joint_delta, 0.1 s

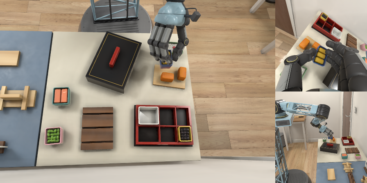R joints 34 91 53 132 20 -88 6, 628 127 109, 73 -10 -68, 19 -92 35, 28, tips 0 -28 176, 30 23 178, 0 24 177, -30 28 178. Torso joints 711. Camera 939 -83 703, -31 12 -94, 16 98 7

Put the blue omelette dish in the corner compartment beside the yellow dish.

R489489527433535552474497t500503499i500500500m500500500r500495499 T499
